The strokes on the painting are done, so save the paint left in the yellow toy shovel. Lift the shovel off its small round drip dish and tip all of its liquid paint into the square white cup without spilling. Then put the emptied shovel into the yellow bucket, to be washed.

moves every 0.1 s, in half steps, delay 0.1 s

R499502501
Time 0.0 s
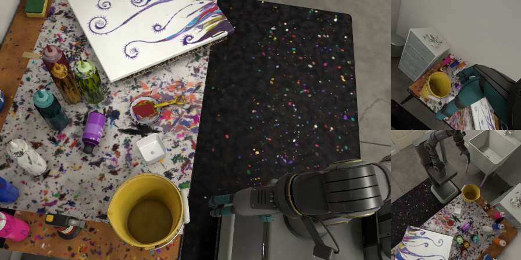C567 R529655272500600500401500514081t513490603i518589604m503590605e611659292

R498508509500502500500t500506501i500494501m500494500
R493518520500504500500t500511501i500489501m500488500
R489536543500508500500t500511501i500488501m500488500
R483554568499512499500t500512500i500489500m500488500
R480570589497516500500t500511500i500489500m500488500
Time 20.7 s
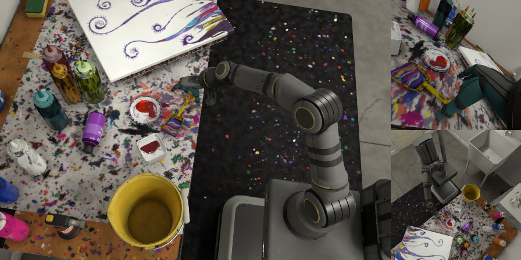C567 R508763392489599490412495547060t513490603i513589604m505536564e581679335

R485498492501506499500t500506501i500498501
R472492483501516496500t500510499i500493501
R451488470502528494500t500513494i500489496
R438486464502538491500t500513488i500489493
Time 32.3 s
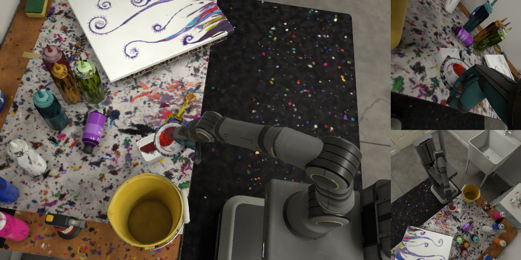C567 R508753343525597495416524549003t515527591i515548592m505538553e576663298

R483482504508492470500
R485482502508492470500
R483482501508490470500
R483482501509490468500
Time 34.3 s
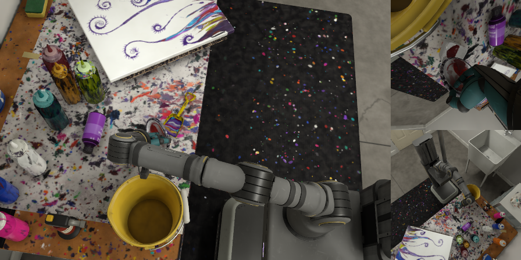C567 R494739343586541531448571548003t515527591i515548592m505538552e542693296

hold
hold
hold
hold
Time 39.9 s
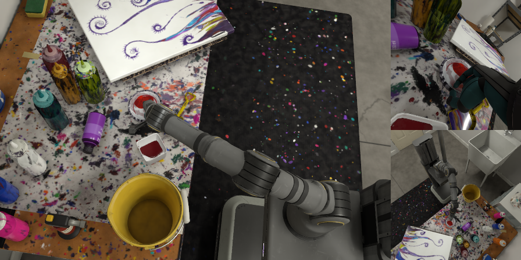C567 R477767371493600494481505598003t515527591i515547592m505538552e543691301

R496552504
R499530501
hold
hold
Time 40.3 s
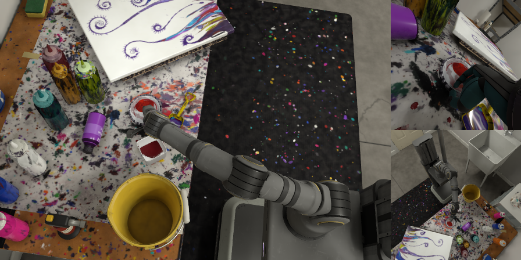C567 R476777372492600496487503599003t515527591i515547592m505538552e540698301

hold
hold
hold
R501502501t500504498i501494496
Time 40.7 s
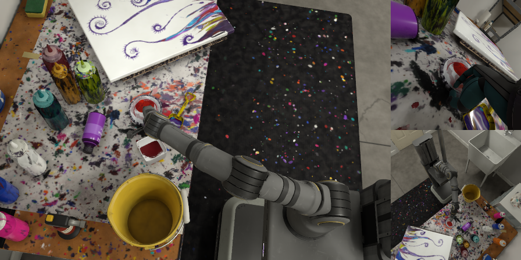C567 R476777372492600496487503599003t515527591i515547592m505538552e540698301

Rt500502500i501498499
Rt500499500i500501500
hold
R500502500t500497500i499502500
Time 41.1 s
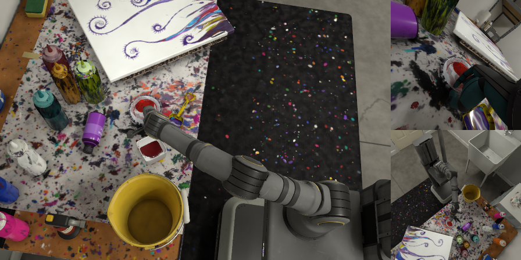C567 R476777372492600496487503599003t515527591i516548592m505538552e540698301

Rt500497500i499503500
Rt499494500i499508499m500499504
Rt499491501i499511500m500498506
Rt499494501i499509500m500498506
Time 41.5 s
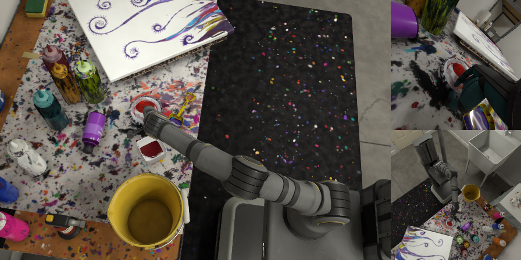C567 R476777372492600496487503599011t514522591i515554592m505537555e540698301

Rt500497500m500500505
Rt500500499m500501504
hold
Rm500500502
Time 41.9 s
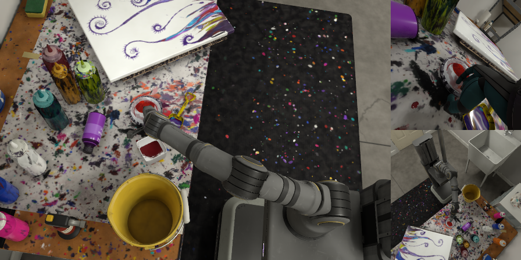C567 R476777372492600496487503599018t514518591i514561592m505536560e540698301

R500494500
R501482501
R504460504500496500500
R512440508500492500500
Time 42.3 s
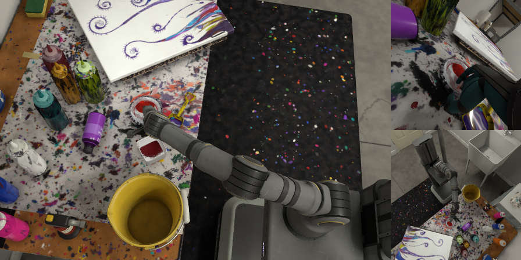C567 R476776372492600496487503599018t514518591i514561592m505536562e540697301

R524426516500480497500
R535424523500468497500
R546434530501460496500
R550446534503456497500
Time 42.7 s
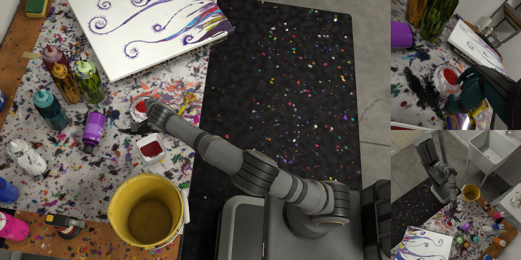C567 R479765374493600495477503597018t514518591i514561592m505536562e545689302

R550464531503456497500
R544478528503460497500
R531490519501472499500
hold
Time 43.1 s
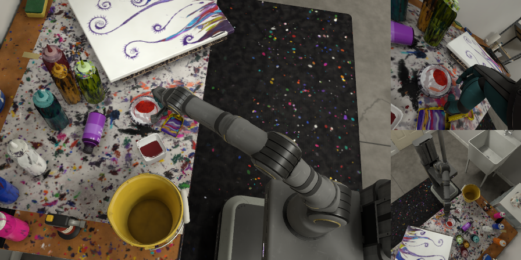C567 R488757379496600496454502589018t514518591i514561592m505536562e555679309

R504500504
hold
hold
Ri500501501
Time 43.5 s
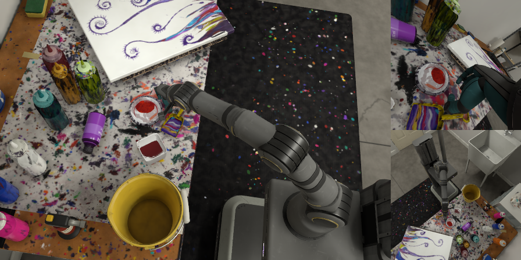C567 R490756380496600496448502586018t514518591i514561592m505536562e558677311

Rt500496506i500506507m500501508
Rt500487512i501516512m499510527
Rt501477513i502520511m498535540
Rt501477506i504520504m499546531
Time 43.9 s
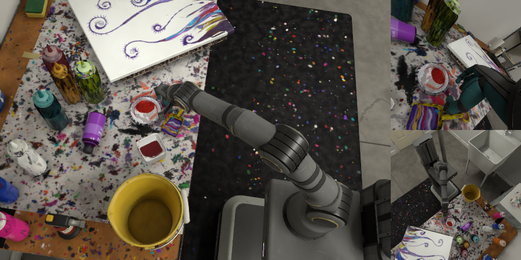C567 R490756380496600496449502586027t514513597i514569600m505537574e558677311

Rt499485501i502512500m499541515
Rt498493498i502505499m500523502
Rm500511500
hold
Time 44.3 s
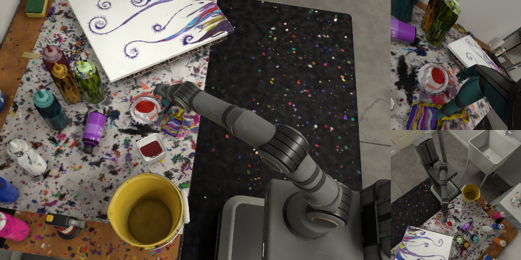C567 R490756380496600496449502586081t513491604i517589604m503587605e558677311

Rm500502500
R503502503500498500500t500509501i500492501m500496500
R512502508500492500500t500514502i500487502m500490500
R524502516500484500500t500516501i500485501m500489500
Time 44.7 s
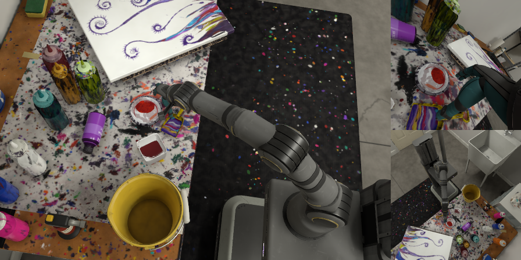C567 R490756381496600496448502586081t513492603i517587605m503589605e558677311

R540500524501474499500t500513500i500488500m500489500
R552502532501466499500t500512500i500490500m500488500
R557504535503460500500t500513500i500489500m500488500
R557512535503458500500t500506500i500490500m500488500
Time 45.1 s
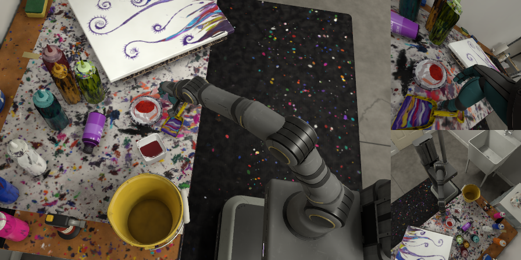C567 R495756384498600496438502579050t513510604i517570606m503574605e563675316

R553522534503458500500t500504500i500495500m500490500
R546534530503458500500t500503500i500497500m500495500
R540548524501460499500t500501500i500497500m500500499
R529556518501464501500t500505499i500495499m500499499
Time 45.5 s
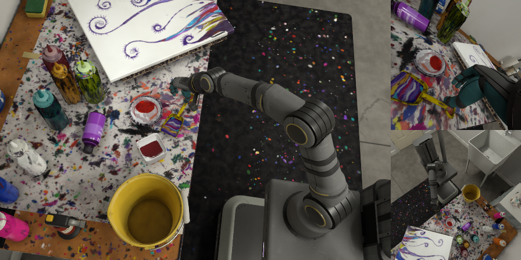C567 R504759389499600497421501562031t513517605i517561606m503561606e574675327

R518554510501472501500t499500500i500499500m500499500
R509542505501480501500i500502500m500498500
R501526501t500499500i500502500
Rm500499500
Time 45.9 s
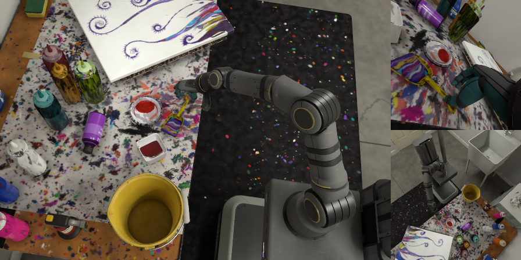C567 R508767392499600498411500547028t512519604i517558605m504561605e580680336

hold
hold
R500502500
hold
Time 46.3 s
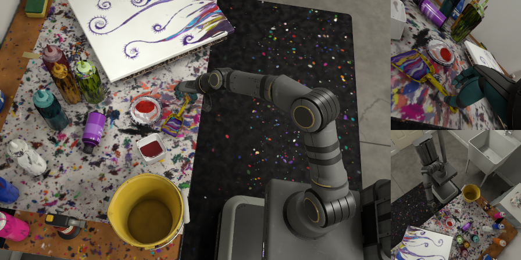C567 R508769392499600498411500545028t513519604i517559605m504560605e580681337

hold
R499504499
hold
hold
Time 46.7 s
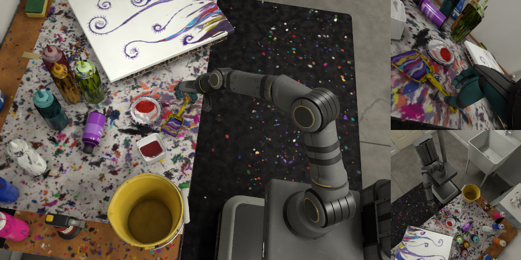C567 R508769392499600498411500545028t513519604i517559605m504560605e580681337

hold
R500512497500498500500
R501522496500496500500
R501530496
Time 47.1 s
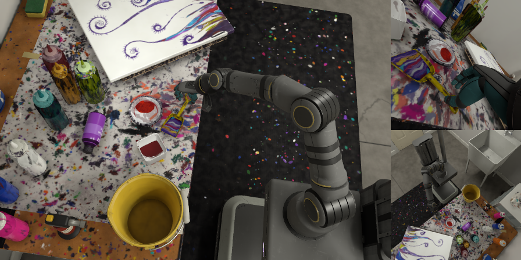C567 R508769392499600498411500545028t513519604i517559605m504560605e580681337

R501532496500496500500
R500526497
R499520499
hold
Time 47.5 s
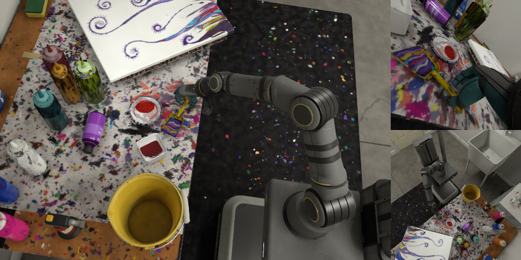C567 R508774391499600498409500542028t513519604i517559605m504560605e581683340

hold
hold
R500502500
hold
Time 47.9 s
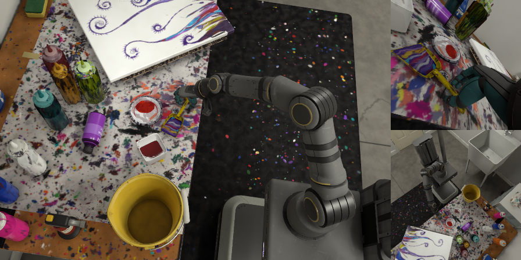C567 R508775391499600498409500542028t513519604i517559605m504560605e580684340

hold
Rt500504500i500495500m500496500
hold
Rt500504500i500495500m500495500
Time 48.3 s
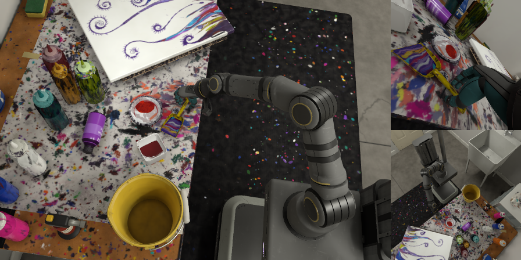C567 R508775391499600498409500542024t513520604i517557605m504558605e581684340

Rt500504500i500495500m500495500
Ri500495500m500495500
Rt500503500i500495500m500495500
Rt500503500i500495500m500495500
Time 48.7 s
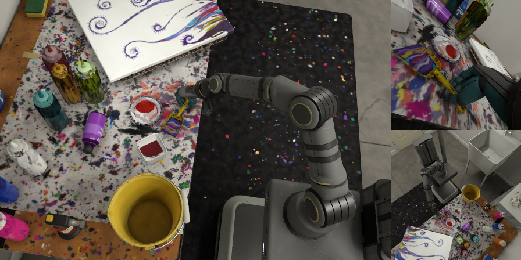C567 R508775391499600498409500542015t513524604i517552605m504553605e581684340

Rt500504500i500495500m500495500
Rt500504500i500494500m500495500
Rt500499500i500499499m500495500
Rt500503499i500496498m500499499
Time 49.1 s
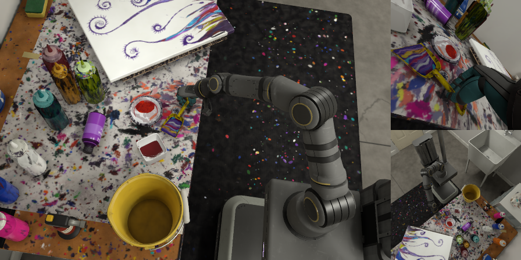C567 R508775391499600498409500542008t513526605i518547606m504547605e581684340

R500504500t501509497i500494497m500499498
Rt501515495i500492497m500498498
Rt501516495i499491497
R500496500t501514496m500496499
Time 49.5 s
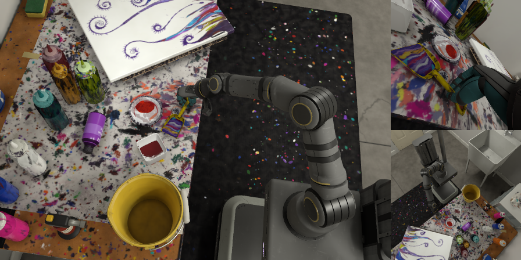C567 R508775391499600498409500542007t513527604i518546605m503547605e581684340

R500486500m500496498
R500472500i499490496
R500456500
R499450499
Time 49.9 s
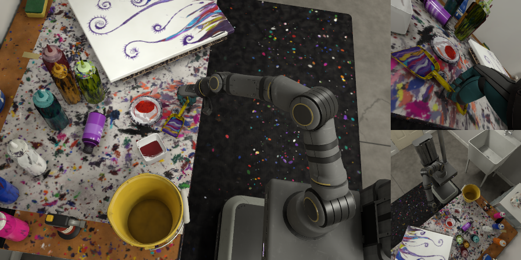C567 R508773391499600498409500542006t513528604i517546606m503546605e581683339

R500450500
R499464501
R499480501
hold
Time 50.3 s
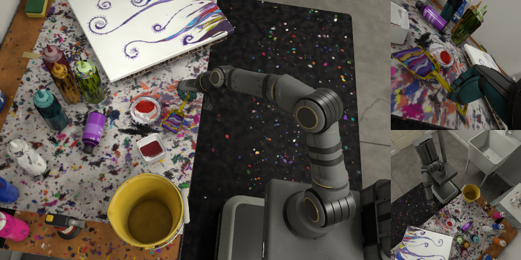C567 R508765391499600498409500543006t513528604i517546606m503546605e581679336

hold
hold
R498488490
R497470479500500497500
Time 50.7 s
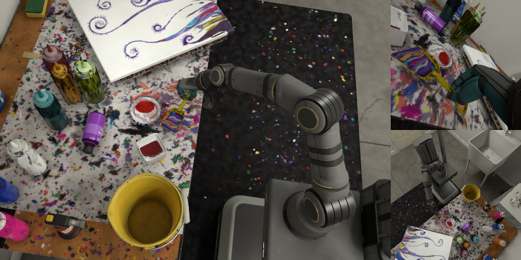C567 R508763391499600498409500542006t513528604i517546606m503546605e581678335

R492438458502498494500
R488414441504498490500
R484398424505496488500
R482394418505496486500
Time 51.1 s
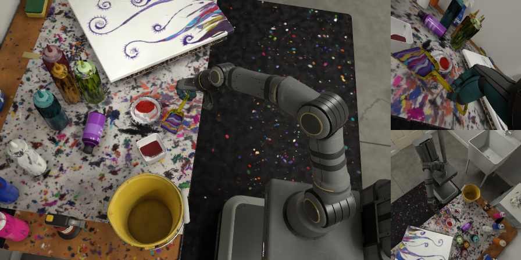C567 R507753384503600500409502542006t513528604i517546605m503546605e581670325

R480394411506496487500
R477396408508496485500
R476400404509498484500
R473404401510498482500
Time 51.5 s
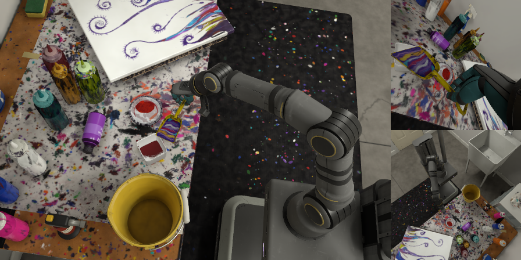C567 R504735369510599504409508540006t513528604i517546605m503546605e582664311

R472408398513498479500
R471412394516496479500
R469418390517496478500
R467424386520496478500
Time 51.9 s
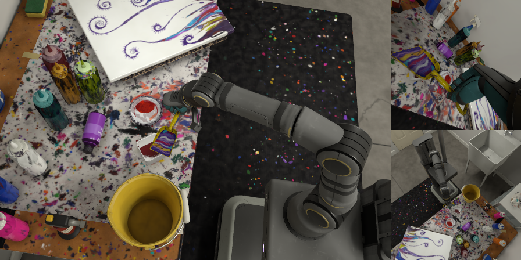C567 R500721355520597511409514539006t513528604i517546605m503546605e583662304

R464430380522498475500
R464438378527500473500
R462446373529500473500
R461456372532500472500
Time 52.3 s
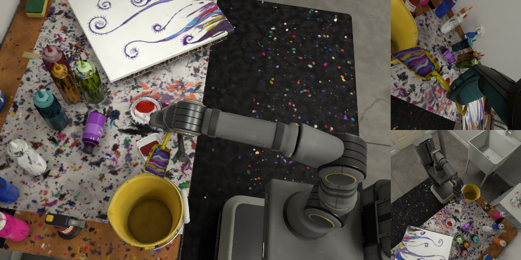C567 R495708335533592523411522540006t513528604i517546605m503546605e580662300

R462464373535500472500
R464474375538502472500
R464482380541504472500
R466490387539504473500
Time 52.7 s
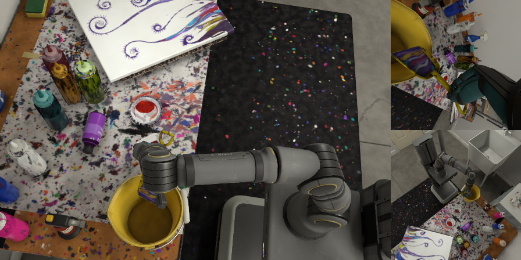C567 R489700315546579540415527545006t513528604i517546605m503546605e567667295

R473496407533504478500
R483500429526504483500
R490502460
hold
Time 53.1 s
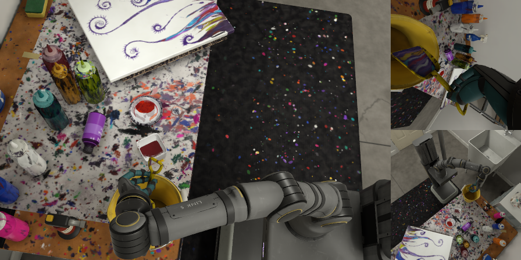C567 R484698298557563553420528553006t513528604i517546605m503546605e552680284

Rt501514495m501497499
hold
hold
hold
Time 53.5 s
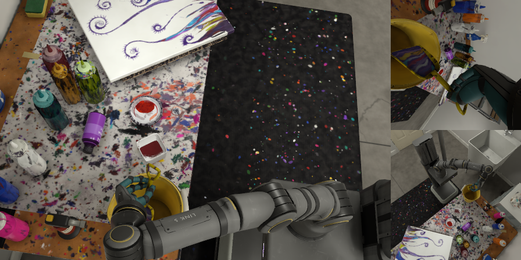C567 R484698296558560554421528554006t512528604i517546606m504547605e549683281

hold
R502502504
hold
R502502504
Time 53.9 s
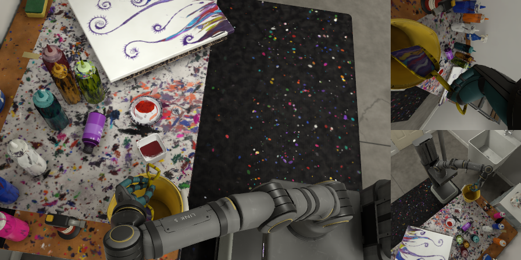C567 R484698296558560554421528554006t512528604i517546606m504547605e549683281

hold
hold
R503512503
R503524503501502499500
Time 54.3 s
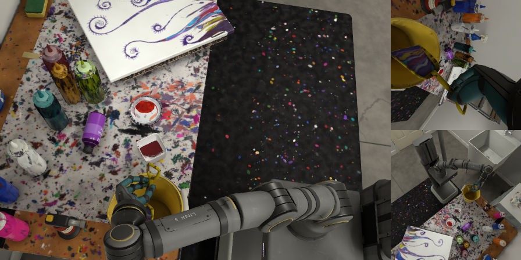C567 R484698296558560554421528554006t512528604i517546606m504547605e549683281

R503546503501504499500
R503566503500506500500
R500590503
R500604503
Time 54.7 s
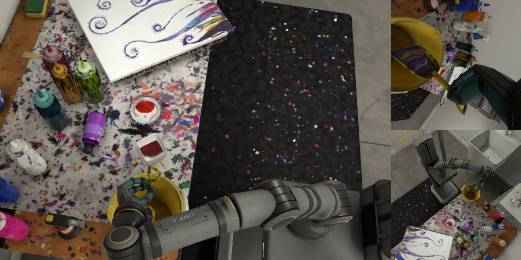C567 R484704296560559554422528556006t512528604i517546606m504547605e550682282

R499614501500502500500
R497616500
R497618500
R497616500
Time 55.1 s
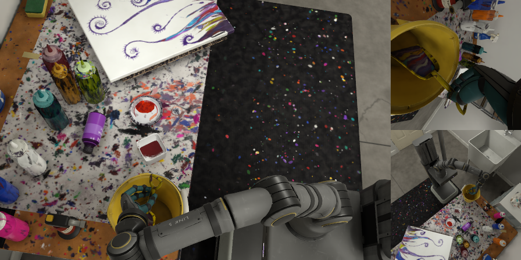C567 R484721296561559553423528557006t512528604i517546606m504547605e550681284

R497608500
R497594500
R497570500
R499548501
